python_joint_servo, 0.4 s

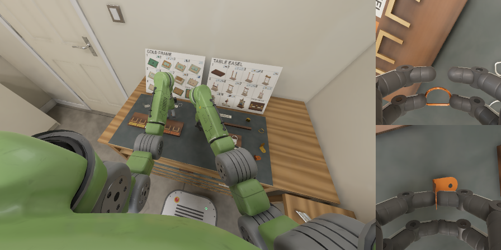R joints -32 8 77 16 114 140 -100, 501 8 889, -2 -24 -97, -26 -94 24, 0, tips 18 -9 130, 18 4 130, -18 5 130, -18 -6 130. L joints 6 7 55 53 117 152 -43, 558 251 883, 1 0 -100, 89 45 0, 11, tips 18 16 129, 18 -10 128, -18 -21 131, -18 21 131. Torso joints 671. Base. Camera 102 19 1506, 54 14 -83, 25 -97 0
right.servo_j([-0.559, 0.136, 1.347, 0.278, 1.998, 2.438, -1.741])
right.gripper.move(0.000)
right.move_thumb(0.018, -0.009, 0.130)
right.move_index(0.018, 0.004, 0.130)
right.move_middle(-0.018, 0.005, 0.130)
right.move_ring(-0.018, -0.006, 0.130)
left.servo_j([0.111, 0.120, 0.957, 0.923, 2.043, 2.645, -0.746])
left.gripper.move(0.011)
left.move_thumb(0.018, 0.016, 0.129)
left.move_index(0.018, -0.010, 0.128)
left.move_middle(-0.018, -0.021, 0.131)
left.move_ring(-0.018, 0.021, 0.131)
torso.move(0.671)
base.move(0.000, 0.000, 0.000)

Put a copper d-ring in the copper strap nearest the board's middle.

right.servo_j([-0.605, 0.116, 1.297, 0.282, 2.009, 2.356, -1.894])
right.move_thumb(0.018, -0.008, 0.130)
right.move_index(0.018, 0.003, 0.130)
right.move_middle(-0.018, 0.004, 0.130)
right.move_ring(-0.018, -0.005, 0.130)
left.servo_j([0.109, 0.122, 0.973, 0.906, 2.028, 2.658, -0.764])
left.move_middle(-0.018, -0.012, 0.127)
left.move_ring(-0.018, 0.012, 0.127)
torso.move(0.667)
